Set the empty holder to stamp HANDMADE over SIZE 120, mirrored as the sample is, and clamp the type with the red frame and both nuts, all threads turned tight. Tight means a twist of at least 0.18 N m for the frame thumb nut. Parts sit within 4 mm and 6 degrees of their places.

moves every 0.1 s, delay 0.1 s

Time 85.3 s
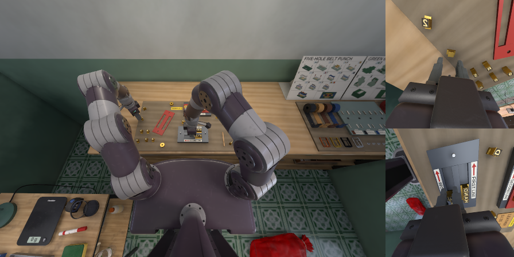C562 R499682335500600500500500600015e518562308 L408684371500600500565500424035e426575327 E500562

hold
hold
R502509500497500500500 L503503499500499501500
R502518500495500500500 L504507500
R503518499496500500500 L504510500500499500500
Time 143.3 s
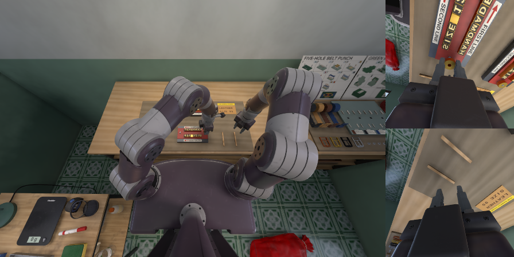C562 R570677341500600500429500571035e560558308 L521682341500600500484500599026e494569311 E500562

L498502499
L498503499
L498504499
L498505499
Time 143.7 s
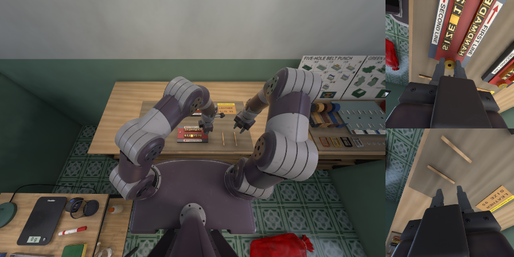C562 R570677341500600500429500571035e560559308 L521683342501600500484500599026e493569311 E500562

hold
hold
hold
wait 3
L499502498
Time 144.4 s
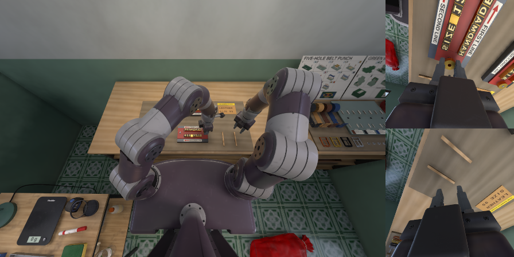C562 R570677341500600500429500571035e560559308 L521683342501600500484500599026e494569312 E500562

L501499498
L501498498
hold
L498499499
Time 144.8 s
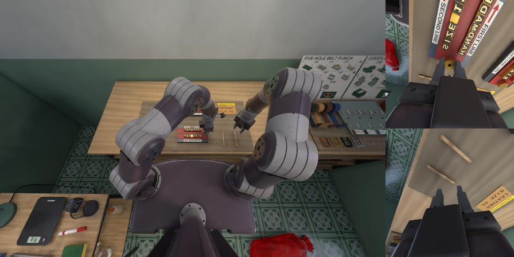C562 R570677341500600500429500571035e560558308 L521682341500600500484500599026e494569311 E500562

L498501499
L498502499
L498502499
L498502499
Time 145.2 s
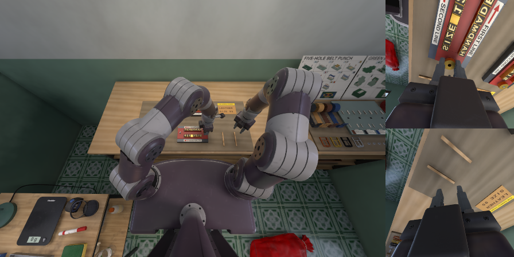C562 R570677341500600500429500571035e560558308 L521683341500600500484500599026e494570311 E500562

L499502499
hold
hold
hold
L499501499
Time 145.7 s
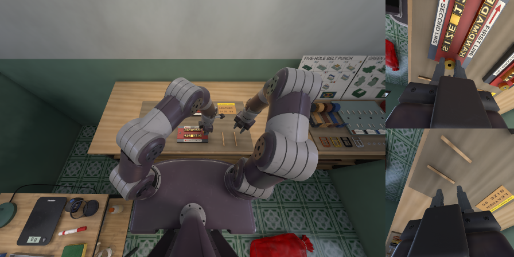C562 R570677341500600500429500571035e560558308 L521684341500600500484500599026e494570311 E500562

L499503499
L499503499
L499501499500501500510
L499500499
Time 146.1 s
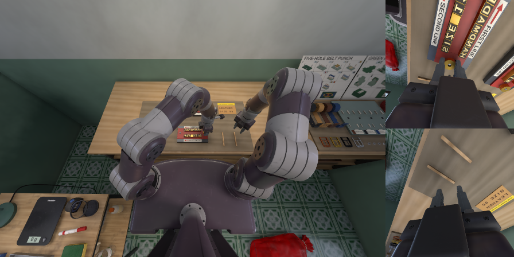C562 R570677341500600500429500571035e560558308 L521685341500600500484500599033e494571312 E500562

hold
hold
L500498500
L500493500
R498499499 L498489499500499500509
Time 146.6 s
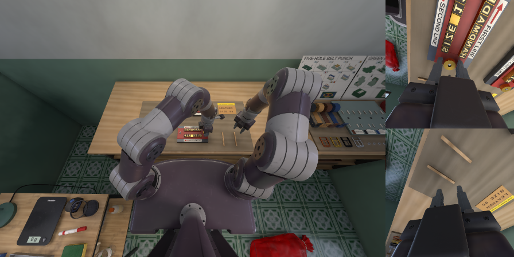C562 R570677341500600500429500571035e560558308 L521685341500600500485500599036e494570311 E500562

R493499499500499500500 L490490496500497500500
R485499499 L479495493500493500500
R471499499501498500500 L461498489500487500500
R458499499501496500500 L444499485500482500500
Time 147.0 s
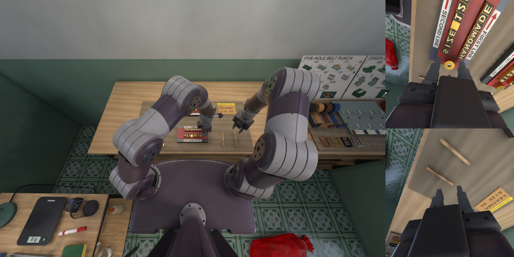C562 R566677341500600500429500570035e556558308 L515682340501600500478500597045e489566310 E500562

R448500499500495500500 L431498481500478500500
R444500499500495501500 L425499479500476501500
R442500498500495501500 L422499478499474501500
R443500498500495501500 L423499478499474501500
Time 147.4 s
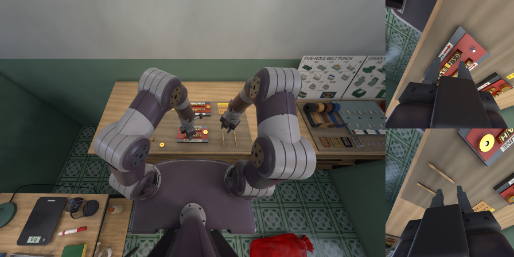C562 R545677341500600500424500565035e544558308 L487682332501600500448500585045e473559310 E500562

R446500499500495501500 L428499479500476501500
R453500499500496501500 L437500481500479501500
R466499499500497501500 L453501485500485501500
R478499499 L470502491500491501500
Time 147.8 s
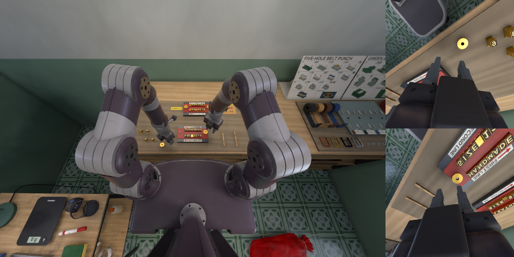C562 R526677341501600500420501560035e535559308 L461682325501600500425501566045e459557310 E500562

R490500499500499501500 L486503495500496501500
R498501499 L495504498
R501501499
hold
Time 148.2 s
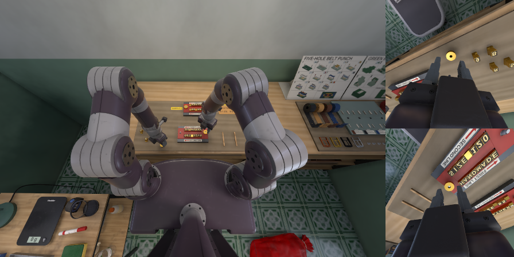C562 R520677341500600500419500559035e532559309 L453683323501600500419500559045e453558310 E500562

hold
R500499499
hold
hold
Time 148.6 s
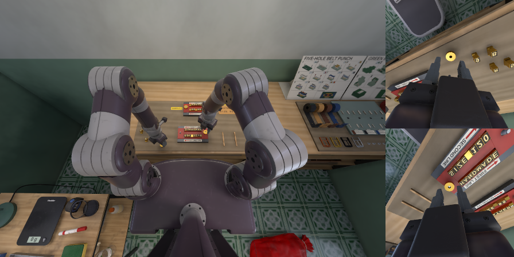C562 R520677341500600500419500559035e532559309 L453684323500600500419500559045e453558310 E500562

L501500499
R501500499
L501499500
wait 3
R501506499 L499507498
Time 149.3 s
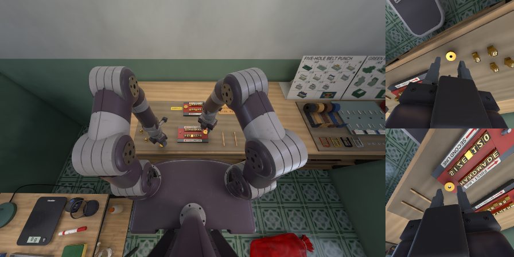C562 R521678341500600500419500559035e532559309 L453684323500600500419500559045e453558310 E500562

R501514499 L497515498
R501517500 L497518499
R500516500e499514505 L498517499500499500500e499516516
R500511499 L500512499e500511516
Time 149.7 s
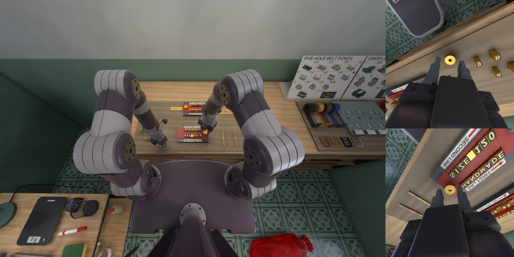C562 R521683341500600500419500559035e531563311 L452689323500600500419500559045e452563312 E500562

R500505499 L501507498500500500500
hold
hold
hold
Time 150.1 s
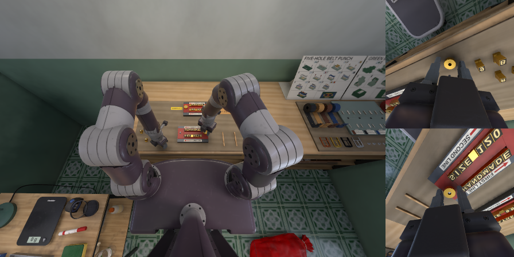C562 R521686341500600500419500559035e531566312 L452693323500600500419500559045e452566317 E500562

R501500499
L500499500500500500473
hold
R500499499
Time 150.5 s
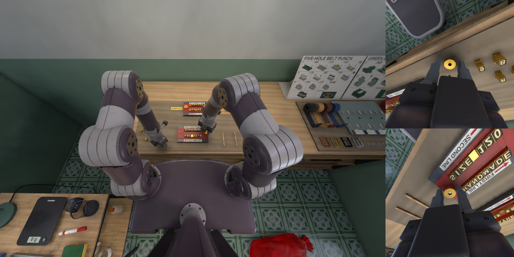C562 R521686341500600500419500559035e531566312 L452693323500600500419500559026e452566317 E500562

hold
L500497499
L500486499
L501474499500500500490
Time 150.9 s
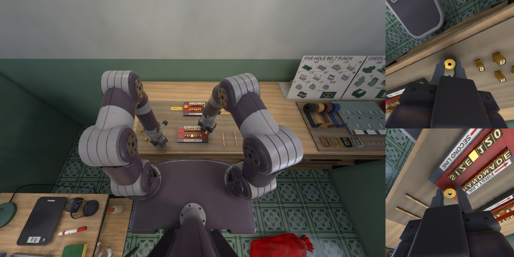C562 R521686341500600500419500559035e531566312 L452692323500600500419500559026e452564315 E500562

L504472501e504475480
L510476505500500500500e508481484
L525484516e518490494
L540492526e527498503
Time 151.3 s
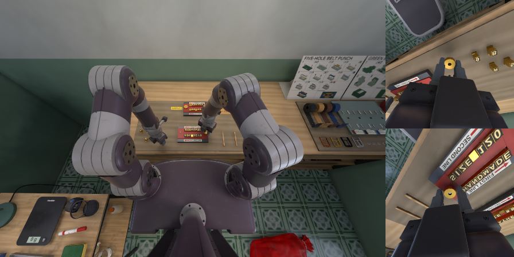C562 R521686341500600500419500559035e531566312 L455681325500600500419500559026e456556310 E500562

L551497532e532506508
L553499532e531508510
L544500526e525509509
L530501518e516508507
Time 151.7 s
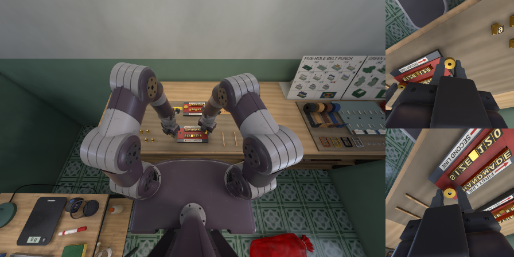C562 R521686341500600500419500559035e531566312 L473680336499600500419499559026e466558312 E500562

L516502509e508506505
L505502503e502503503
Le500502502
L500500499
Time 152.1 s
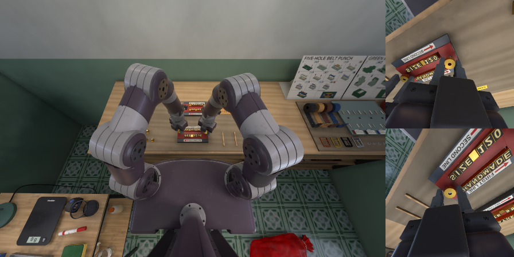C562 R521686341500600500419500559035e531566312 L481681341500600500419500559026e471560314 E500562

hold
hold
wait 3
L500500500
L500501501
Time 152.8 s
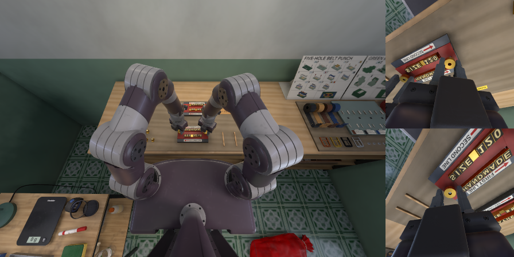C562 R521686341500600500419500559035e531566312 L481681341500600500419500559026e471561314 E500562

L500502500
L500502499
L499502498
L499502498
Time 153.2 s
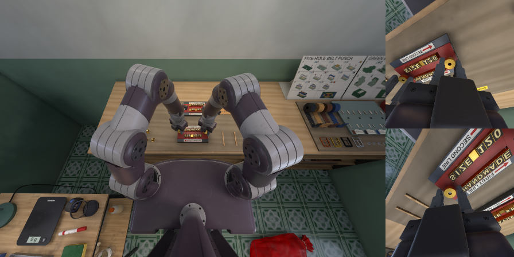C562 R521686341500600500419500559035e531566312 L481682342500600500419500559026e471562315 E500562

L500502498
L500502499
L500501499
hold
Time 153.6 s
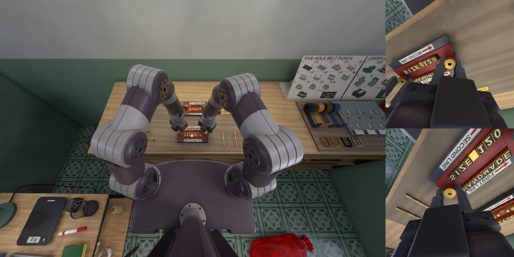C562 R521686341500600500419500559035e531566312 L481683342500600500419500559026e471562315 E500562

hold
L500501499
L500503499
L501504499
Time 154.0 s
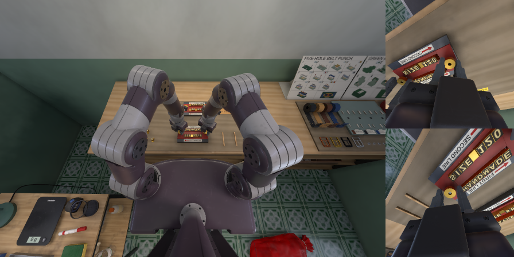C562 R521686341500600500419500559035e531566312 L481684342500600500419500559026e471563316 E500562

L500504499
hold
R500499500500500500482
R500499500
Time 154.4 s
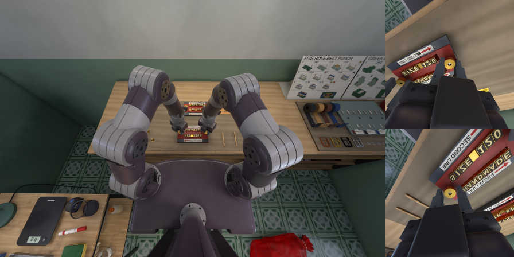C562 R521686341500600500419500559035e531566312 L481685342500600500419500559026e472564316 E500562

hold
hold
hold
hold
hold
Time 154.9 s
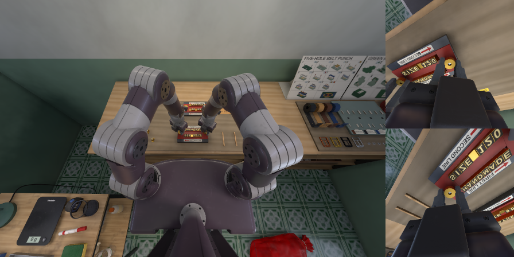C562 R521686341500600500419500559025e531566312 L481685342500600500419500559026e471564316 E500562

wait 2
R500500499
R500501499500504500500 L500502499500504500500
R500501499500525501500 L500502499500525500500
R500501499500547501500 L500502498500547500500
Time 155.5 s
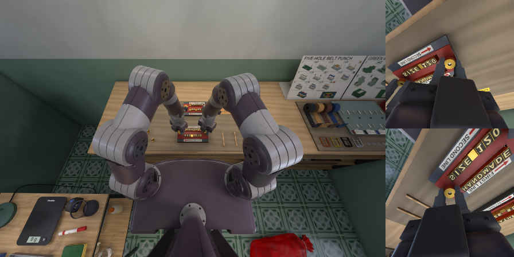C562 R521686341500600500423500564025e531566312 L481685342500600500423500564026e472564316 E500562

R500501500500559500500 L500502498500559500500
R500501500500561500500 L500501499500561500500
R500501500500562500500 L500501499500562500500
R500501500500562500500 L500501499500562501500
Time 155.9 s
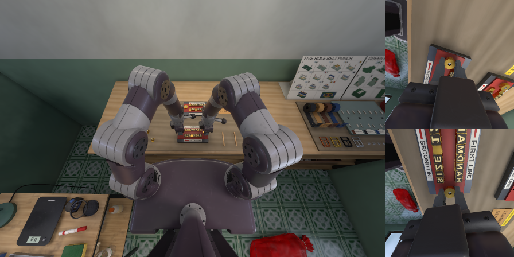C562 R521686341500600500507500600025e531566312 L481685342500600500507500600026e471564317 E500562

R500500500500562501500 L500501499500562501500
R500500499500561501500 L500501499500561500500
R500500499500561500500 L500501500500562500500
R500500500500561500500 L500501500500562500500
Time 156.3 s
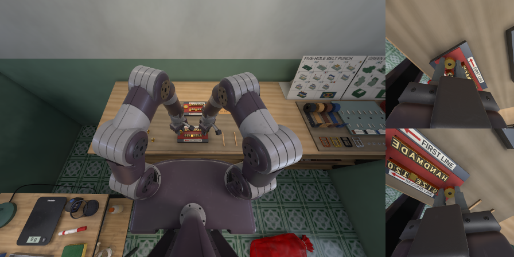C562 R521686341500600500582500557025e531566312 L481685341500600500582500557026e472563316 E500562

R500500500500561501500 L500501500500562500500
R500500499500561501500 L500501500500561500500
R500500499500561500500 L500501500501561500500
R500500499500561500500 L501501500501562500500
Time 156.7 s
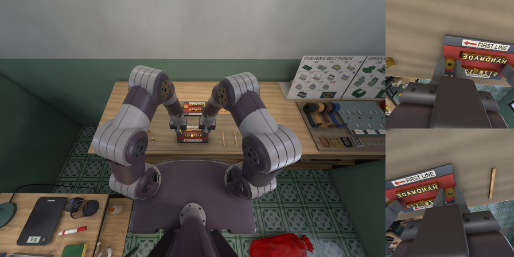C562 R521686341500600500598499483025e531566313 L481685341500600499599500483026e471564317 E500562

R500500499500562501500 L501501500501562500500
R500500499500562501500 L501501500501562500500
R500500499500561500500 L501501500501562500500
R500500499500561500500e501502497 L501501500501562500500e500501502
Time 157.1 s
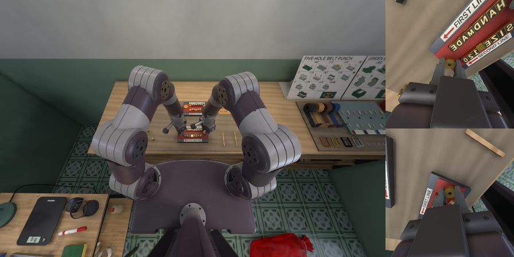C562 R521686341500600499548499412025e531566313 L481685341500600500549500413026e471564316 E500562

R500500499501561500500 L501501500501562500500
R500500499501561500500 L502501499501561500500
R500500499500561501500 L502501499501562500500
R500500499500558501500 L501501499501559500500
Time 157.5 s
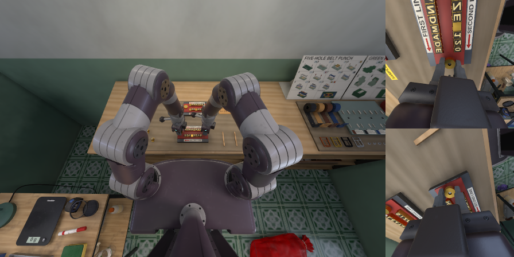C562 R521686341500600499461500408025e531566312 L481684342500600500463500407026e472563316 E500562

R500500499500542500500 L501501499500544500500
R500500499500525500500 L501500499500526500500
R500500499500514500500 L501500499500514500500
R500500499500509500510 L501501499500509500510
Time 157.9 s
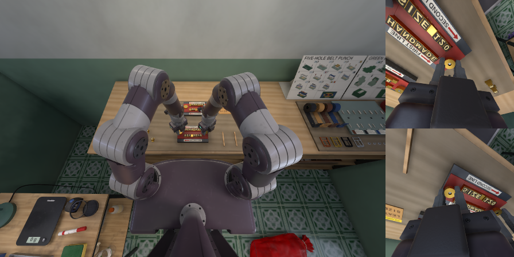C562 R521686341500600500419500441025e531565312 L481684342500600500420500441026e472563316 E500562

L501501498500505500500
L501500498
R500499500
R500498500500496500500 L500499499501497500500
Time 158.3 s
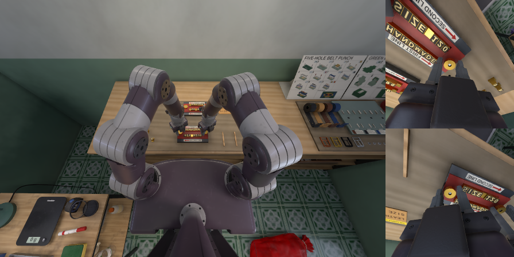C562 R521686341500600499416500446035e531565312 L481685341500600500416499446036e472563316 E500562

R500497499501476500500 L500498499501476500500
R500496499501453500500 L500496500500453499500
R500497499500441500500 L500496500500441499500
R500499499500439500500 L500498499500439500500
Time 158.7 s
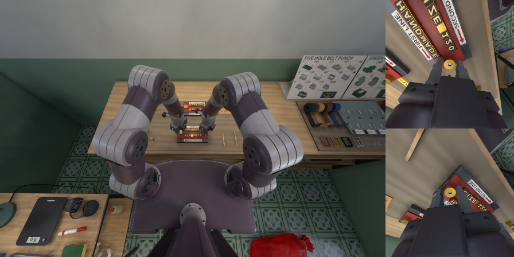C562 R521685341500600500458500409035e531565312 L481684342500600500458500409036e471563316 E500562

R500500499500439500500 L500500499500439500500
R500499499500439499500 L500500499500439500500
R500499499500439499500 L500499499500439500500
R500499499500439500500 L500499499500439499500
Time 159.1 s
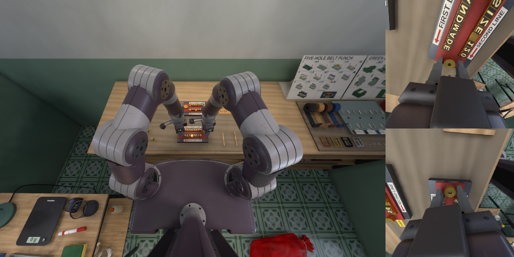C562 R521685341501600500545500411035e530565312 L481684341500600500545500410036e472563316 E500562

R500499499500439500500 L500499500500439499500
R500499500500439500500 L500499500500439500500
R500500500500439500500 L500499499500438500500
R500500499500439500500 L500500499500439499500
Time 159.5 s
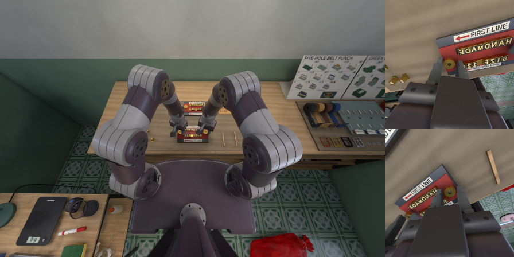C562 R521685341500600500595500468035e531564312 L481684342500600500595500468036e472563316 E500562

R500499499500439500500 L500500499500439499500
R500499499500439499500 L500499499500439500500
R500499499501439499500 L500499499500439500500
R500500499500439500500 L500499499500439500500
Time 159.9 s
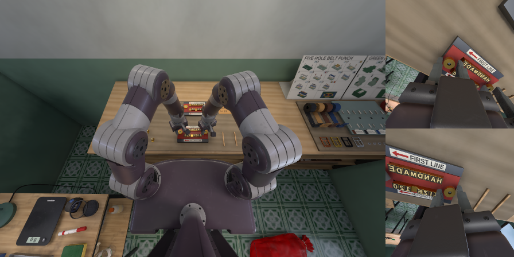C562 R521685341500600500578500563035e530564312 L481684341500600500578500563036e472563316 E500562

R500499499500439500500 L500499499500439499500
R500499499500439500500 L500499499500439499500
R500499499501439500500 L500500499500439500500
R500500499500442500500 L500500499500442500500
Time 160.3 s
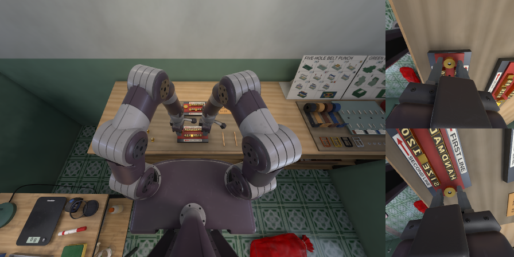C562 R521685341500600500511500599035e531564312 L481684341500600500510500599036e471563316 E500562

R500501499500455499500 L500500499500455500500
R500501499500470499500 L500501499500470500500
R500501499501481500500 L500501499500481500500
R500500500501487500500 L500500499500487500500
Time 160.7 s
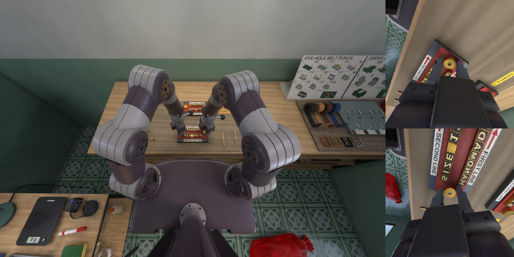C562 R521685341500600500453500588035e530565313 L481684341500600500453500588036e472563316 E500562

R500499499500493500500
R500499499
hold
hold
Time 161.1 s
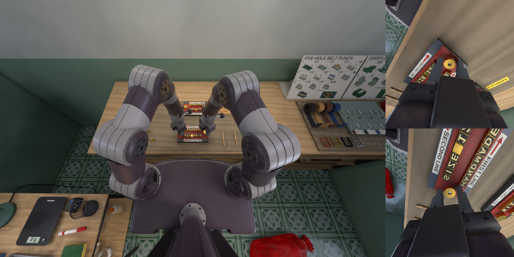C562 R521685341500600500445500584035e530565313 L481684341500600500446500584036e472563316 E500562

R500499499500501500482 L500500499500500500482
hold
hold
hold
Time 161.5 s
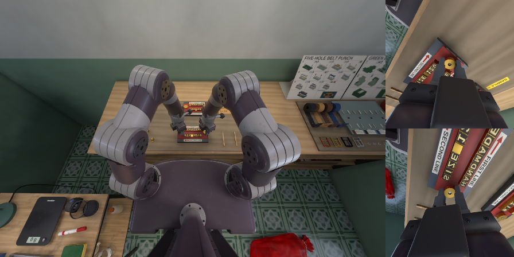C562 R521685341500600500446500584025e530565313 L481684341500600499446500584026e472563316 E500562

R500499499500504500500 L500499499501504500500
R500499499500525500490 L500499499501524500500
R500499499500547500500 L500499499500547500500
R500499499500558500500 L500499499500559500500
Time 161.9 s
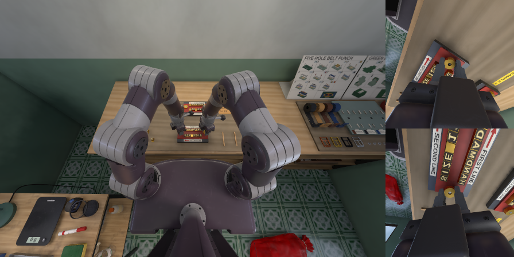C562 R521685341500600500468500595025e530565313 L481684341500600500467500594026e472563316 E500562

R500499499500561500500 L500499499500561500500
R500499500500561501500 L500499499500561500500
R500499500500561501500 L500499499500561500500
R500499500500561500500 L500499500501561500500
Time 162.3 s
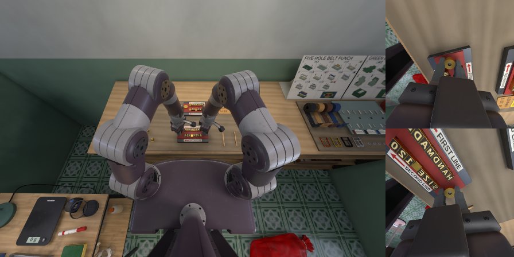C562 R521685341500600500553500585025e530565313 L481685341500600500553500585026e472563316 E500562

R500499500500561500500 L500499500501561500500
R500499500500561500500 L500499500500561500500
R500499500500561500500 L500499500500561500500
R500499500501561500500 L500499500501561500500
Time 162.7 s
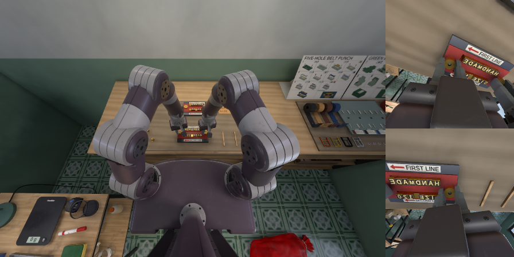C562 R521685341500600499599500512025e530565314 L481685341500600499599500512026e472563317 E500562

R500499500501561500500 L501499500501561500500
R500499500500561500500 L501499500501561500500
R500499500500561501500 L501499500501561500500
R500498500501562501500 L501498500501562500500
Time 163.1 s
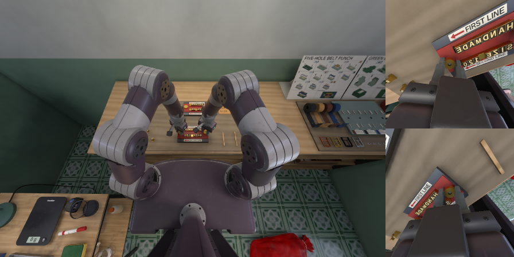C562 R521686341501600499572499430025e530565314 L481685341500600500572499431026e472563316 E500562

R500498500501561500500 L501498500501561500500
R500498500501561500500 L501498500501562500500
R500498499501561500500 L501498499501561500500
R500498499501562500500 L501498499501561500500
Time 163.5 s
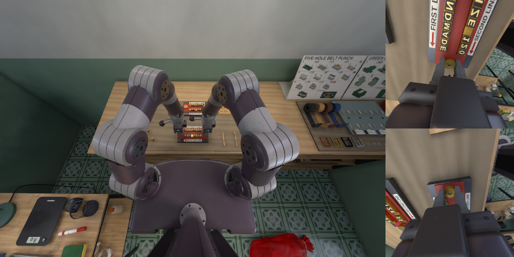C562 R521686341500600499491499400025e530565313 L481685341500600499490499400026e471563316 E500562

R500498499501558500500 L501498499501558500500
R500498499500545500500 L501498499501546500500
R500498499500530500500 L501498499501531500500
R500498499501520500500 L501498499500520500500
